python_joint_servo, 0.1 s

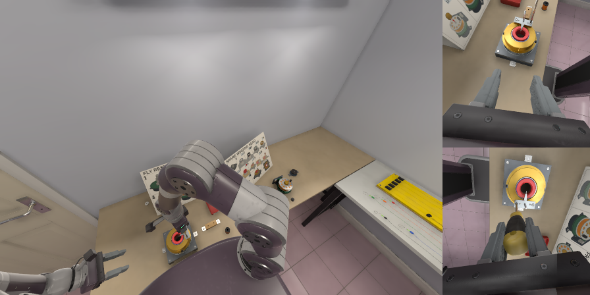R joints -41 12 36 109 1 22 113, 297 18 254, 0 1 -100, 96 30 1, 32. L joints 48 21 57 91 46 51 7, 294 262 206, 13 -68 -72, -99 -13 -5, 50. Torso joints 857. Base. Camera 15 -35 938, 65 -33 -69, -45 -89 0
right.servo_j([-0.713, 0.216, 0.628, 1.908, 0.010, 0.381, 1.975])
right.gripper.move(0.032)
left.servo_j([0.829, 0.375, 0.992, 1.590, 0.795, 0.891, 0.116])
left.gripper.move(0.050)
torso.move(0.857)
base.move(0.000, 0.000, 0.000)

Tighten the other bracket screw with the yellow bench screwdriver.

right.servo_j([-0.712, 0.219, 0.630, 1.908, 0.007, 0.377, 2.142])
right.gripper.move(0.000)
